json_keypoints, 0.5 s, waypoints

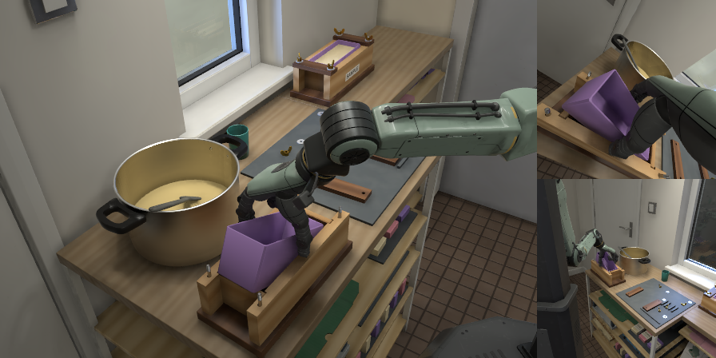R 622 -108 116, -1 3 -100, 64 -77 -3, 95, tips 20 0 148, 31 111 150, 8 116 150, -14 48 79. Base. Camera 757 498 703, -17 -78 -60, -97 24 -4
{"arm": {"points": [623.1, -111.8, 235.9, 585.3, -63.5, 117.9, 658.1, -151.8, 114.1], "thumb": [19.7, 0.0, 148.4], "index": [31.0, 111.4, 149.8], "middle": [8.4, 115.9, 149.8], "ring": [-13.7, 48.3, 78.9]}, "base": [0.0, 0.0, 0.000]}

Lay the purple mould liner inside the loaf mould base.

{"arm": {"points": [575.0, -141.0, 248.0, 581.4, -64.9, 139.7, 650.9, -153.2, 140.1], "thumb": [19.8, 0.1, 148.4], "index": [30.9, 111.4, 149.8], "middle": [8.3, 112.1, 149.8], "ring": [-13.7, 48.1, 79.2]}}
